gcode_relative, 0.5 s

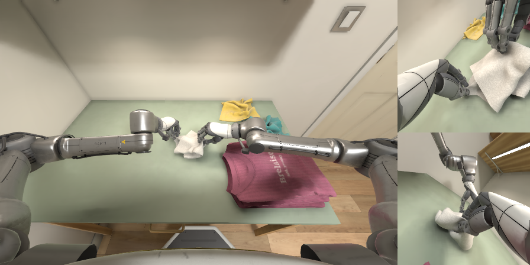R 520 -18 817, 11 52 -84, 18 82 54, 0, tips 18 47 133, 19 63 136, 6 59 135, -11 54 131. L 568 123 794, 5 -2 -100, -88 47 -5, 0, tips 18 -49 134, 24 -67 134, 7 -62 136, -11 -59 131. Base. Head 0 49. Camera 133 0 1327, 66 0 -75, 0 -100 0

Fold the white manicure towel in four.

T2 G91 G1 X-16.4 Y48.2 Z2.6 A-0.3 B-0.7 C8.5 S0.0
